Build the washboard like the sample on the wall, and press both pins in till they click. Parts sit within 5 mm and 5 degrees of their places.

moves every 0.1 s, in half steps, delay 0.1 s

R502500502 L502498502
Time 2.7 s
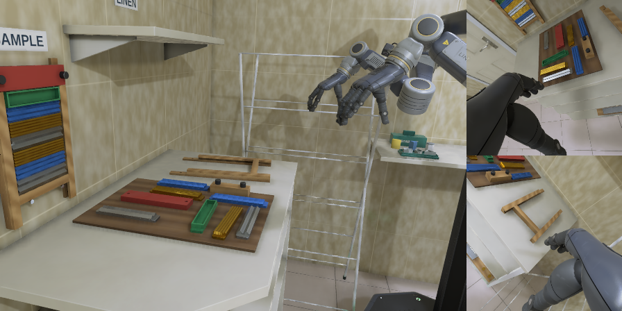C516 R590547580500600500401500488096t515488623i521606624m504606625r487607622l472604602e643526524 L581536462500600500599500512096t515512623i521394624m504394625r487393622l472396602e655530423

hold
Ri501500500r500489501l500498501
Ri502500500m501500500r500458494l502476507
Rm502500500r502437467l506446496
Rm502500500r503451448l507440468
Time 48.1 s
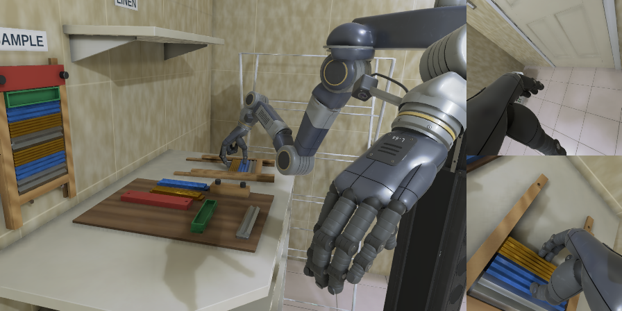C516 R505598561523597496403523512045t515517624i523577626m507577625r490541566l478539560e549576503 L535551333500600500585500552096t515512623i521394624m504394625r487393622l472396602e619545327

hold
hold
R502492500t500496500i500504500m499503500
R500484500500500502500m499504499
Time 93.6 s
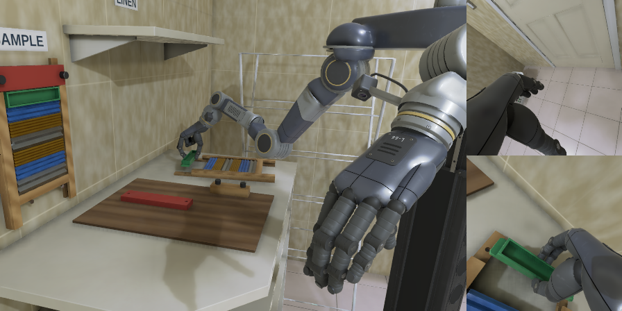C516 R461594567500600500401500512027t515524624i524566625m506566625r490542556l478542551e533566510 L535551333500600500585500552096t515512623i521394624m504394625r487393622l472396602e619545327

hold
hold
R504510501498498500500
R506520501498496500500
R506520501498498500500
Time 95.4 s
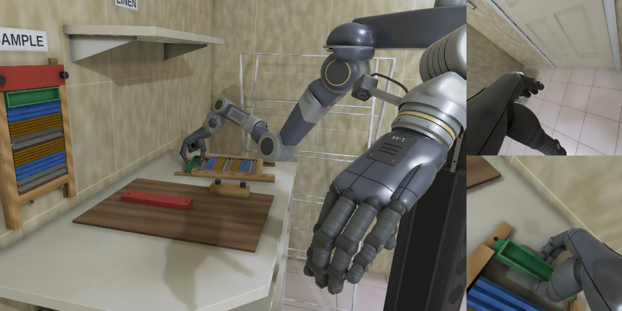C516 R464600566500600498401500510029t515522624i524567625m506567625r490542556l478542551e536568509 L535551333500600500585500552096t515512623i521394624m504394625r487393622l472396602e619545327

R502494500499500484500t500496500i500504500m500504500
R500490500500502478500t500495500i500507500m500508500r500500503l500499501
R502490498500502474500t500497500i500506500r500499504l501498505
R510490496498502478500t500499500i500504500r500500505l500499504
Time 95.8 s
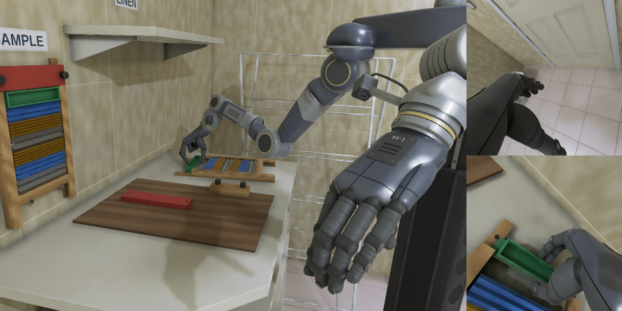C516 R465599566511599498401511511039t515518624i524572625m506572625r490542557l478541551e533565511 L535551333500600500585500552096t515512623i521394624m504394625r487393622l472396602e619545327

R522492496498500488500i500502500r500500504l500499503
R530496497499500496500r500500503l500500502
R534498496
R532498497r500500502l501500502
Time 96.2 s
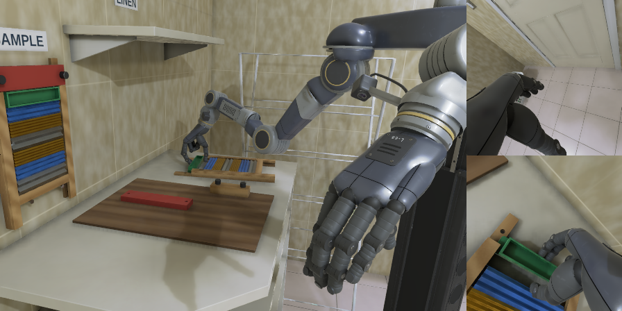C516 R469598565522598497403522511044t515517624i524576625m506576625r490542563l478540556e532563512 L535551333500600500585500552096t515512623i521394624m504394625r487393622l472396602e619545327

R526498498
R516500497l500500502
Rr500499501
Rl500500501
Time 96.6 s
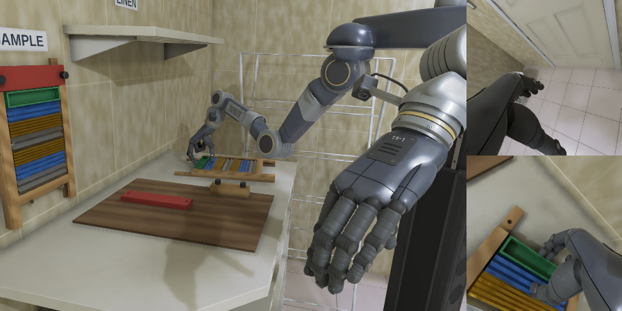C516 R474598565522598497403522512045t515517624i524577625m506577625r490542564l478540558e535566511 L535551333500600500585500552096t515512623i521394624m504394625r487393622l472396602e619545327

Rr500499501
R502496500t500495500i500504500m500504500
R502492500t500488500i500513500m500513500
R500484500
R500468498502498510500i500507500m500507500
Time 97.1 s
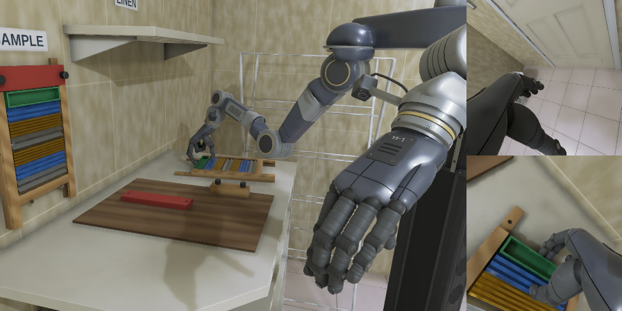C516 R474597565522597497403522512055t515512624i524582625m506582625r490541566l478539559e534566511 L535551333500600500585500552096t515512623i521394624m504394625r487393622l472396602e619545327

R500454490504496522500i500501500m500501500
R499452468502486524500
R491456447499474520500
R485466434499468516500
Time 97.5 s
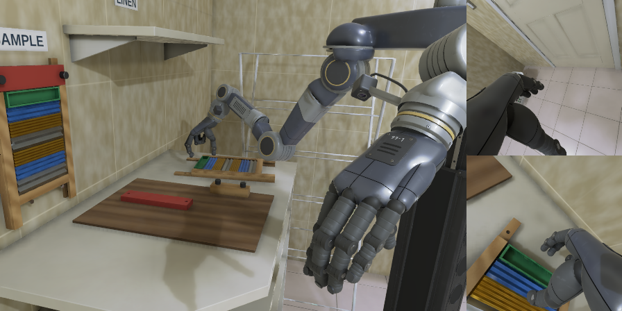C516 R473589562510600499401510507069t515505624i524589625m506589625r490541566l478539559e536568509 L535551333500600500585500552096t515512623i521394624m504394625r487393622l472396602e619545327

R481480426500464510500
R479488424499464506500
R479492422498464502500
R481496424498462500500
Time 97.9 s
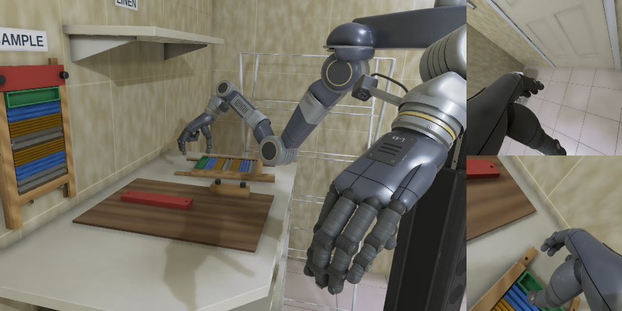C516 R468584546501600500402501480069t515505624i524589625m506589625r490541566l478539559e536570505 L535551333500600500585500552096t515512623i521394624m504394625r487393622l472396602e619545327

R481498424498462500500
R479498422500464500500
R479498422500464500500
R479500424498462500500
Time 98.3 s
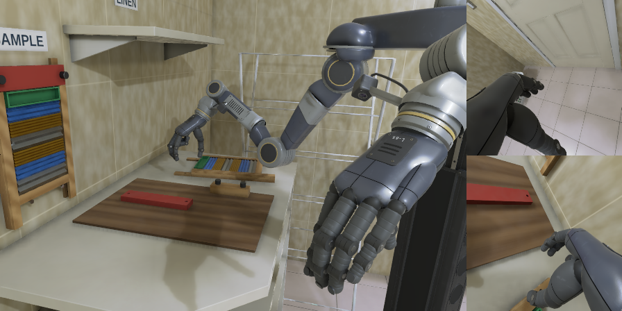C516 R463583528501600500412501453069t515505624i524589625m506589625r490541566l478539559e534570501 L535551333500600500585500552096t515512623i521394624m504394625r487393622l472396602e619545327

R479500424498462500500
R479498422500464500500
R479498424500464500500
R479500424498464500500
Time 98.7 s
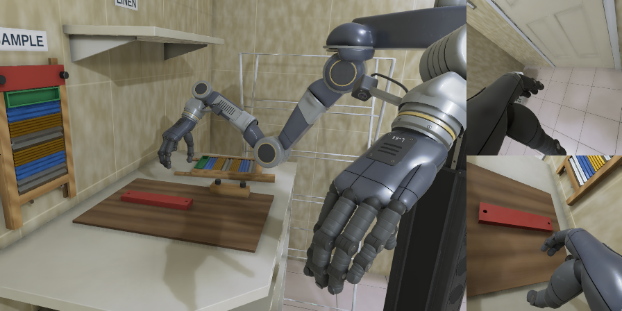C516 R458583511501600500429501429069t515505624i524589625m506589625r490541566l478539559e531568499 L535551333500600500585500552096t515512623i521394624m504394625r487393622l472396602e619545327

R479500424498464500500
R479502422500462502500
R479508422500462502500
R479516424498464500500
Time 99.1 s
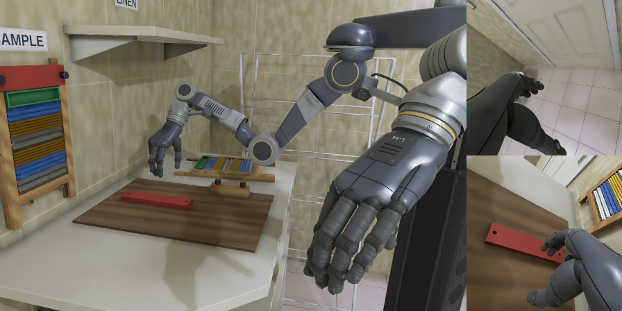C516 R452584494501600501452501412069t515505624i524589625m506589625r490541566l478539559e526565496 L535551333500600500585500552096t515512623i521394624m504394625r487393622l472396602e619545327

R482524430500468500500
R488532453500478500500
R497534480498490500500
R501522496
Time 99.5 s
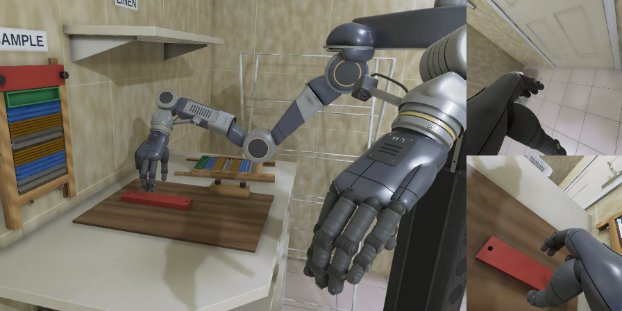C516 R448590479501600501475501403069t515505624i524589625m506589625r490541566l478539559e521562492 L535551333500600500585500552096t515512623i521394624m504394625r487393622l472396602e619545327

R502506500500500502500
hold
R502498500500500500500
hold
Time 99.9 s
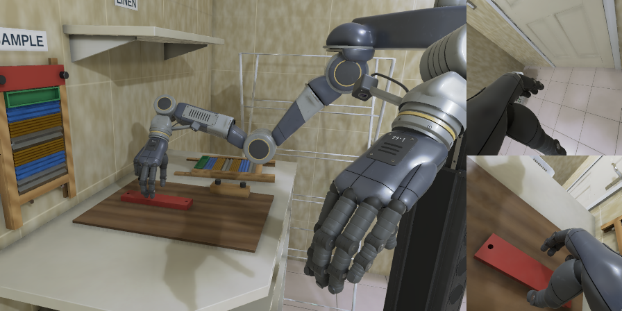C516 R448593478500600500476500403069t515505624i524589625m506589625r490541566l478539559e522562492 L535551333500600500585500552096t515512623i521394624m504394625r487393622l472396602e619545327

R502500502t500505500i500495500m500496500
R502508502t500506500m500495500
R502518502t500506500i500495500m500495500
R502526502t500505500i500495500m500495500
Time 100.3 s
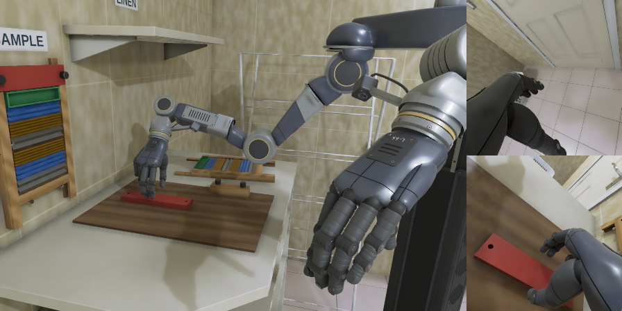C516 R448594478501600500476500403061t515509624i524585625m506585625r490541566l478539559e522562492 L535551333500600500585500552096t515512623i521394624m504394625r487393622l472396602e619545327

R504528501t500504500i500495500m500495500
R504522499t500504500i500495500m500495500
R502512500t500504500i500495500m500495500
Rt500504500i500495500m500495500
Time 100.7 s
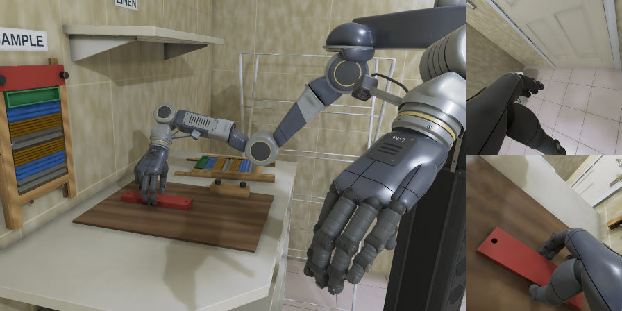C516 R448599478501600500476500403050t515514624i524579625m506579625r490541566l478539559e523564492 L535551333500600500585500552096t515512623i521394624m504394625r487393622l472396602e619545327

Rt500504500i500495500m500495500
Rt500503500i500499500m500499500
Rt501510499i499497500m500497499r500500498l501500498
Rt501517497i499494499m500494498r500500497
Rt501517497i499492499m500493498r500500497l501500497
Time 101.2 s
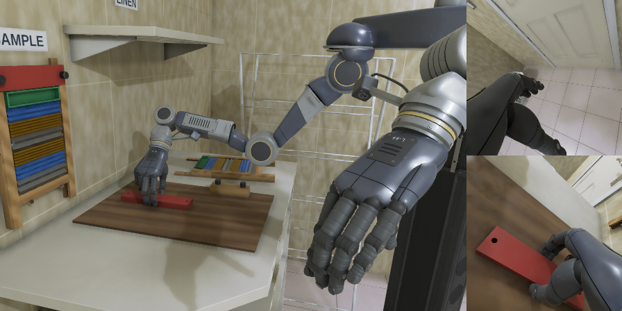C516 R448600478501600500476500403045t515516624i524576626m506576626r490541565l478539559e523564492 L535551333500600500585500552096t515512623i521394624m504394625r487393622l472396602e619545327

Rt501518497i499490498m500490498r500500497
Rr500500497l501500498
R502496500r500500497l500501498
R502478502r500501497l500500498
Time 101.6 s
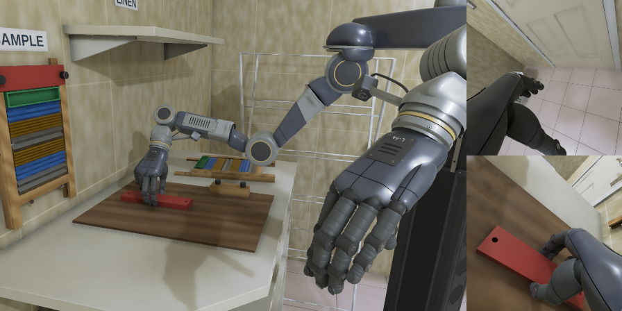C516 R448600478501600500476500403043t515517624i523575625m506575625r490540561l479540555e523564492 L535551333500600500585500552096t515512623i521394624m504394625r487393622l472396602e619545327

R503456506498502502500l500500498
R504440524498510502500r500501497l500501498
R507432543500520500500
R508444561500528500500
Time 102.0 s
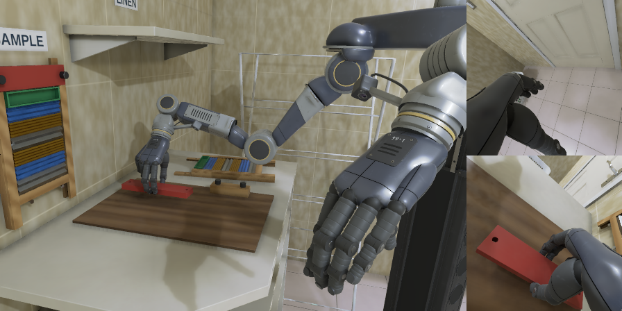C516 R448590482500600500470499404043t515517624i523575625m506575626r490541557l478541552e523563492 L535551333500600500585500552096t515512623i521394624m504394625r487393622l472396602e619545327

R510464571500534500500r500501499l500501499
R510480573500534498500
R508486574500534500500
R508492574500536500500
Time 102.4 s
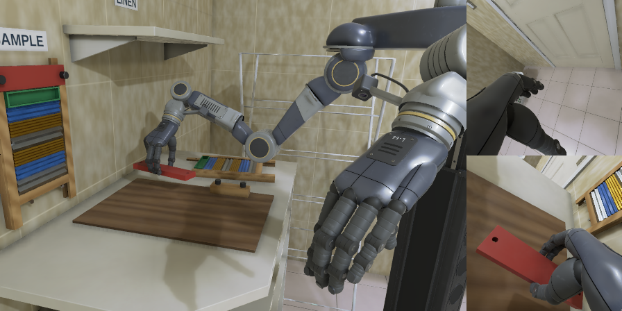C516 R450583498500600499447500415043t515517624i523575625m506575626r490542556l478542551e524563497 L535551333500600500585500552096t515512623i521394624m504394625r487393622l472396602e619545327

R511494575500536500500
R511496575500534500500
R508498574502534500500
R508498574502534500500
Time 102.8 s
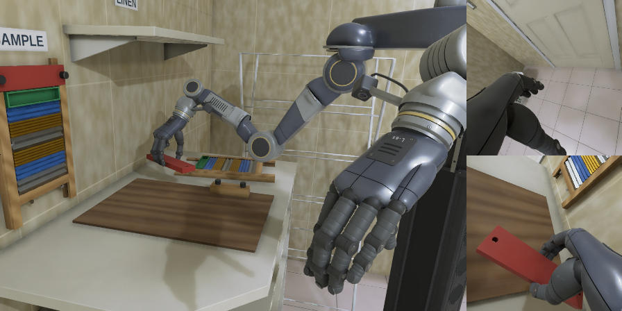C516 R452582515500600499426499433043t515517624i523575625m506575626r490542556l478542551e527564501 L535551333500600500585500552096t515512623i521394624m504394625r487393622l472396602e619545327

R508496574500534500500
R510496573500534502500
R510498573502536502500
R510498573502536500500
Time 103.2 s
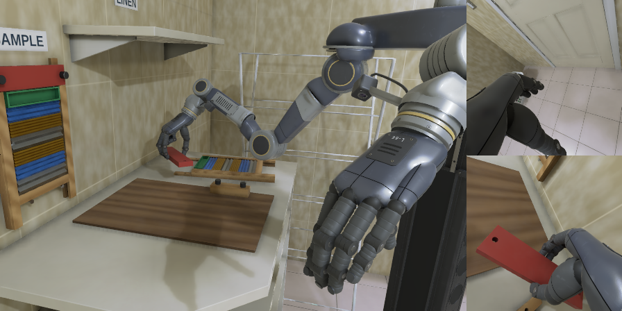C516 R453582531500600499411499455043t515517624i523575625m506575626r490542556l478542551e528564504 L535551333500600500585500552096t515512623i521394624m504394625r487393622l472396602e619545327

R508498574500534500500
R508500574500534500500
R510502573502534500500
R510506573502534502500
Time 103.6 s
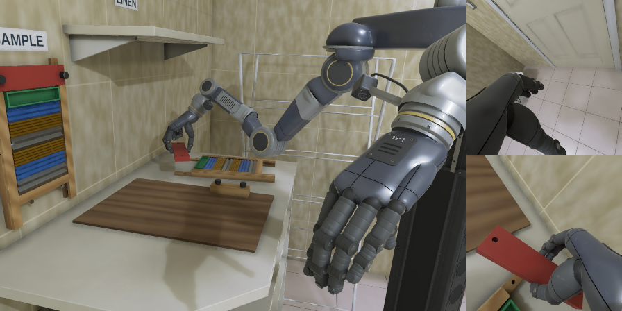C516 R455583548500600499402500481043t515517624i523575625m506575626r490542556l478542551e529563508 L535551333500600500585500552096t515512623i521394624m504394625r487393622l472396602e619545327

R510512573500534502500
R509526567500534500500
R508538559502530500500
R506542535502518500500
